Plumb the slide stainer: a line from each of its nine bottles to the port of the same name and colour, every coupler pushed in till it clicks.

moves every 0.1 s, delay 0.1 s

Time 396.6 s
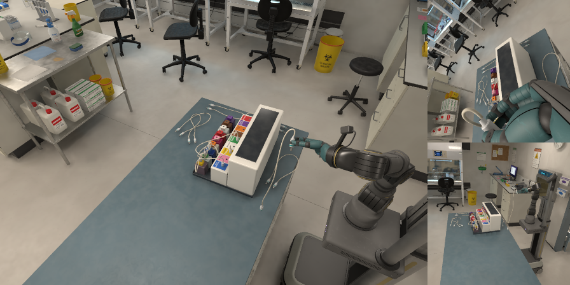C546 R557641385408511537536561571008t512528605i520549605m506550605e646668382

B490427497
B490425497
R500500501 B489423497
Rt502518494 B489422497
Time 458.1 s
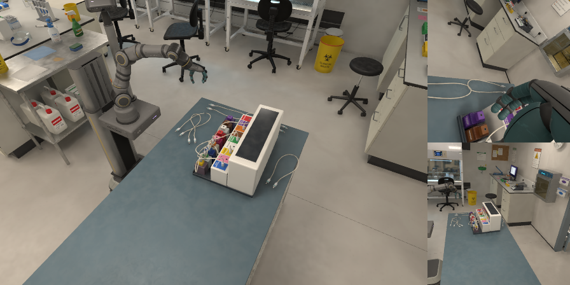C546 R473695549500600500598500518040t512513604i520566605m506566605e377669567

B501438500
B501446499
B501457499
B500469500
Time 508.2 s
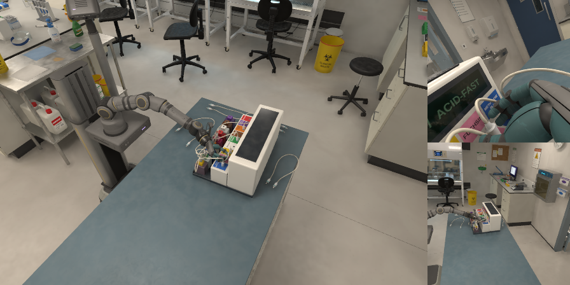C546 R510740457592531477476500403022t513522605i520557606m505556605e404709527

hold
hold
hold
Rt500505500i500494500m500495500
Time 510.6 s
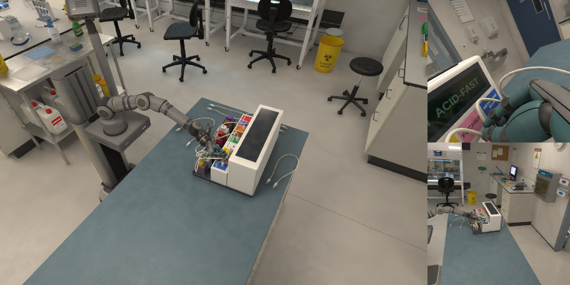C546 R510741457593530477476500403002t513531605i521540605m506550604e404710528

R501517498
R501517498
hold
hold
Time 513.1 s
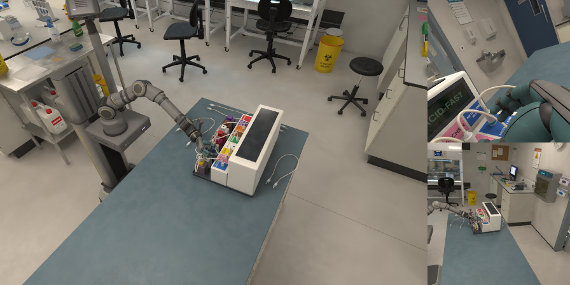C546 R497736461592531477476500403035t513516604i520563606m505564605e400697539

R459485518501500504500
R449482523502500505500
R443480526502500506500
R443481527502500507500
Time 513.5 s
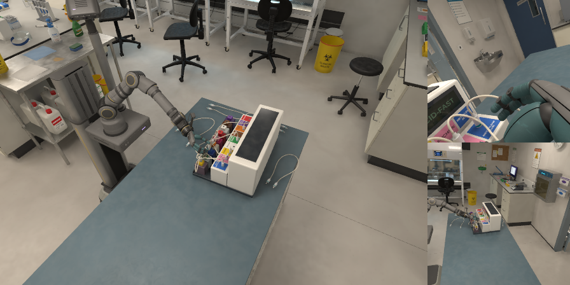C546 R485732467591535478476500403039t513513604i520566606m505565605e392687544

R445481525502500508500
R450483523502500509500
R455484520503500511500
R457485519503500512500
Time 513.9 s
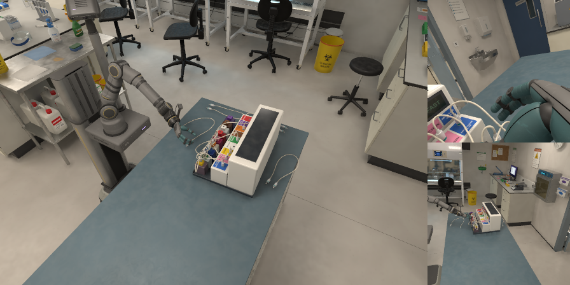C546 R467726475588543478476500403040t513513604i520566606m505565605e374673547

R458485520503500514500
R458484524503499515500
R461484531502498517500
R473487544498493518500
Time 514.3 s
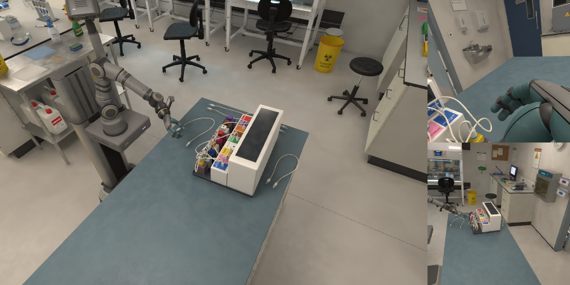C546 R454721482581555480477499403040t513513604i520566606m505565605e355666540

R487492558493488518500e471501480
R503500572488482518500e491501493
R512507582484479519500
R513517584483476521500
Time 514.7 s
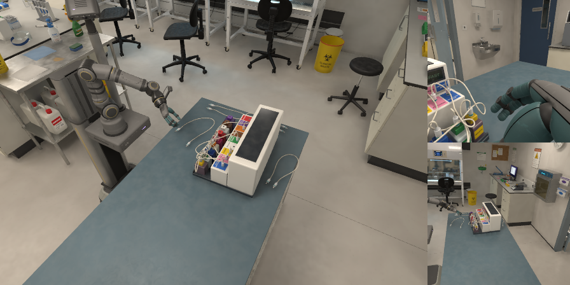C546 R449719501571569485491488401040t513513604i520566606m505565605e343665532

R509525583483475523500
R501534575485475526500
R494541566487476529500
R488547553490478532500
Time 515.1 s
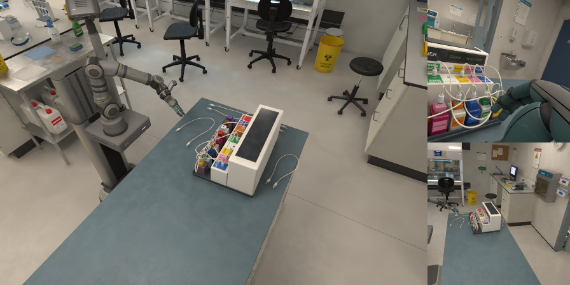C546 R451728527555582488522471407040t513513604i520566606m505565605e348665538

R483550541492479534500
R479551528496481535500
R477551518500483535500
R478549510503486532500
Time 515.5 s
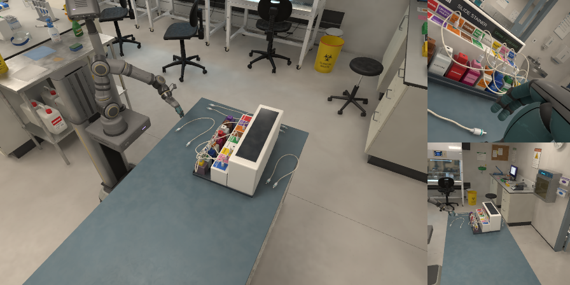C546 R445744541524596489552477418040t513513604i520566606m505565605e353666544

R482546504505488526500
R487537501504492518500
R492528499503495511500
R496516499502498505500
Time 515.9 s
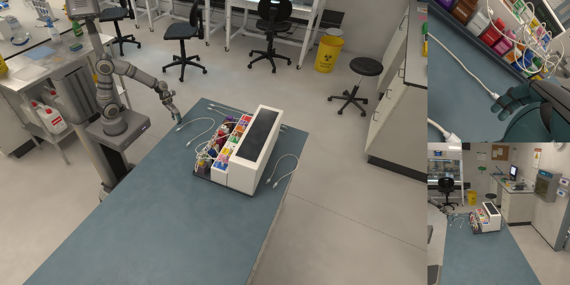C546 R438759543498600494566497425040t513513604i520566606m505565605e357667548

R499508498
hold
hold
hold
hold
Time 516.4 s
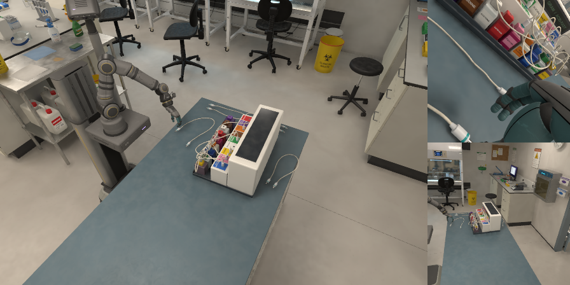C546 R437762543495600495566500425040t513513604i520566606m505565605e359667550

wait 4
R501504500500499500500t500506500i500494500m500495500
R502509501500498500500
R504518503500497500500i500494500m500495500e510505514
R505524504500496500500t500504500i500494500m500495500e514507518
R505525504t500503500i500496500e515509519
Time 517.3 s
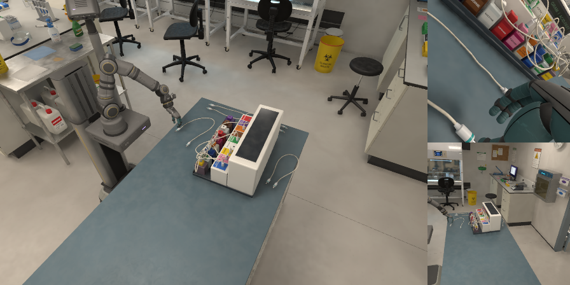C546 R438765543495600495568500427028t513519604i520559606m505560605e361668551

R503524502500497500500t500499500i500498500m500499500e514509516
R502522501t500504499i499497499m500497499
R500520500t500501500i500499500m500499500
R500516499t500503500i500498500m500498500
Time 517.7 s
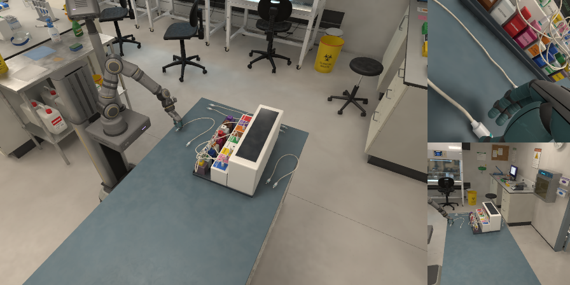C546 R439772544495600495570500429024t513520604i520556605m505557605e365671557

R500512499t501508499i500496499m500496499
Rt500501500i500501500m501500500
R500503499m500501500
hold
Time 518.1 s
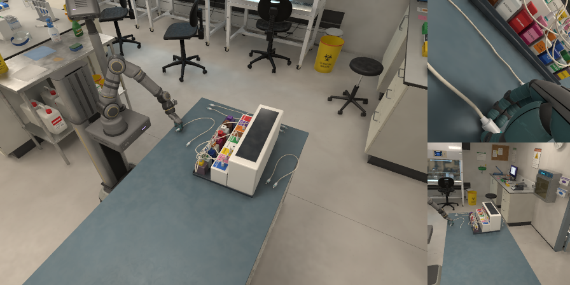C546 R439777544495600495570500429016t513525604i520553605m505554605e368673559

Ri500504501
hold
Ri500504501
Rt500502500i501500500m500498500
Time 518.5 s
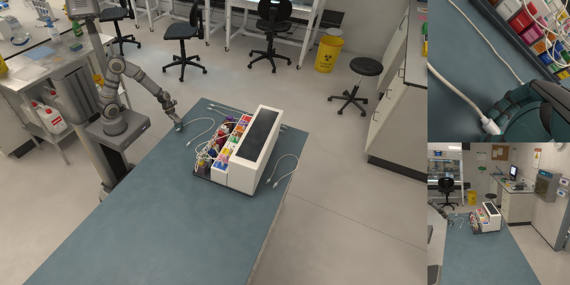C546 R439777545495600495570500429019t513523604i520554605m505556605e368673559

Rt500504500i501497500m500496500
R500502499i500496500m500496500
Rt500503500m500496500
Rt500503500i500496500m500496500
Rt500499500i500495500m500496500
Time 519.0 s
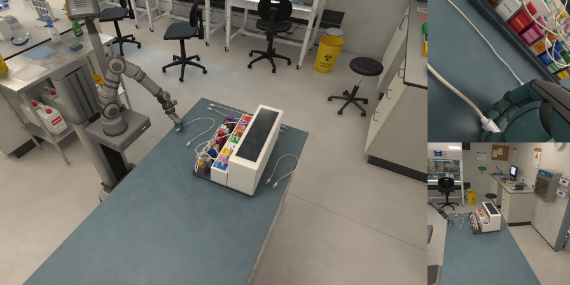C546 R439777544495600495570499429013t513526604i520552605m505552605e368673560

Ri500495500m500501500
Rt500504499i499499499m500499499
Rt501512497i499497498m500496498
Rt502517494i499494497m500493497
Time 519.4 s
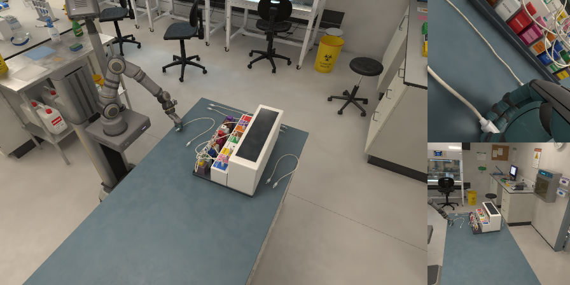C546 R440777544496600495570499429012t513526604i520550606m505550605e368673560

R499502499i499493498m500493497
Rt501514495i499492498
hold
hold
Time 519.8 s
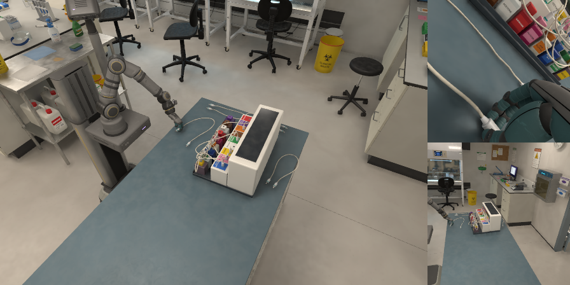C546 R439777544496600495570499429009t513529604i520551605m506550605e368673560

hold
R499497499
R499491499
R499480499
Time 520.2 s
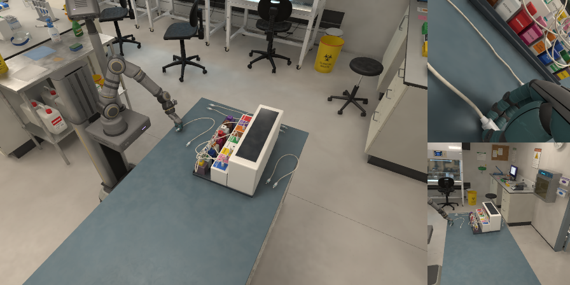C546 R439777544496600495570499429009t513529604i520550605m506550605e368673559

R500468499
R500458499
R500451499
R500444499
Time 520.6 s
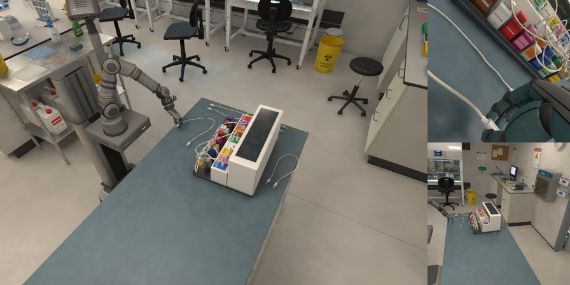C546 R439767544495600495570500429009t513529604i520550605m506550605e363669554

R500437499
R500431500
R500427500501501500500
R502425502502505496500
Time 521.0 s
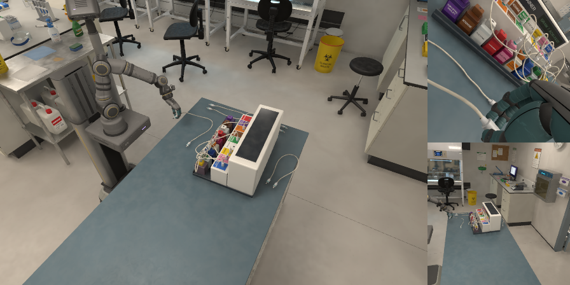C546 R439747544495600495570499429009t513529604i520550605m506550605e354666545

R504425505504509492500
R507426510507515486500
R508426514510520481500
R509426515512524477500
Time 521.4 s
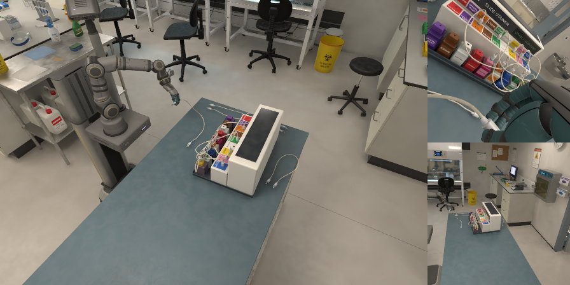C546 R441723547505600500562497422009t513529604i520550605m506550605e348665539

R509425515513525474500
R508424513514524472500
R507423512515523471500
R507422510515521470500
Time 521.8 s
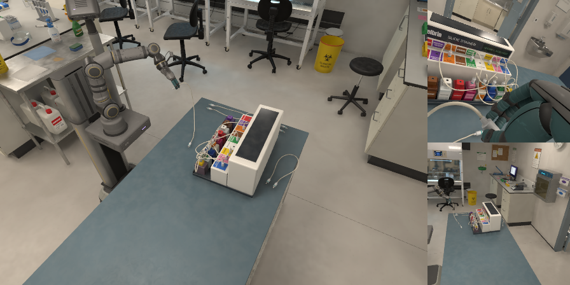C546 R445699552534594509538495408009t513529604i520550605m506550605e346665538

R508421509515520470500
R511421507515517469500
R515421505513514469500
R521423502511510468500
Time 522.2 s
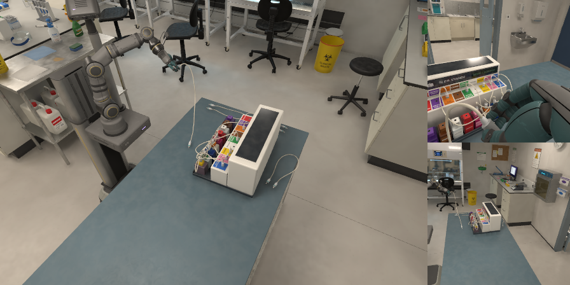C546 R448673555565575513516502401009t513529604i520550605m506550605e346665540

R527425500507507469500
R533432498505504471500
R535441497503502474500
R526457501507502479500
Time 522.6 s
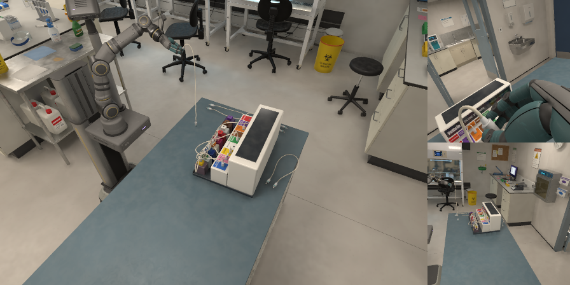C546 R457648556586549512510507401009t513529604i520550605m506550605e351665545

R511472506514502486500
R490488515524503493500
R473498521532503498500
R461503525535504502500
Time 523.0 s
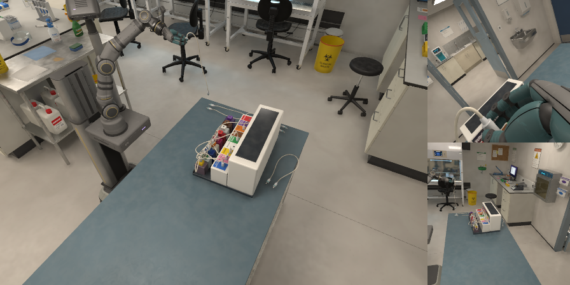C546 R460639559593533516509522403009t513529604i520550605m506550605e357667549

R456504526534504504500
R460503522528503505500t502513496m499492497
R469503517521502505500
R482502509
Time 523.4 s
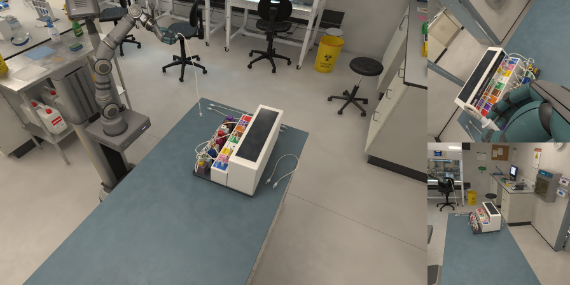C546 R447640567593529524504555417009t513528604i520550605m505549605e353666547

R492501504506501502500
hold
hold
R500500498
